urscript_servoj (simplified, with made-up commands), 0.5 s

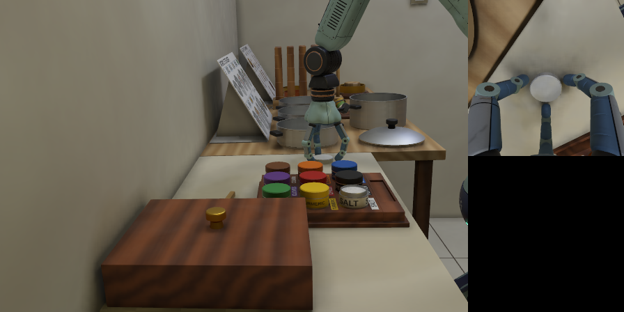R joints 24 23 119 9 29 -142, 359 -172 18, 1 0 -100, -35 94 0, 64, tips 0 -40 147, 35 20 147, -35 20 147. Torso joints 193. Base. Camera 299 1046 367, 23 -93 -27, -97 -23 -6
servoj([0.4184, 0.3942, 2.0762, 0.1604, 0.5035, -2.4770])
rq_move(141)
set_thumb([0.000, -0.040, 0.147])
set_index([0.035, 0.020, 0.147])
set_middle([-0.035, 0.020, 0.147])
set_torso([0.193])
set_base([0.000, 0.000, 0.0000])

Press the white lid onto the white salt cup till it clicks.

servoj([0.4157, 0.4074, 2.0779, 0.1649, 0.4867, -2.4795])
rq_move(195)
set_thumb([0.000, -0.005, 0.133])
set_index([-0.006, -0.004, 0.125])
set_middle([0.006, -0.003, 0.125])
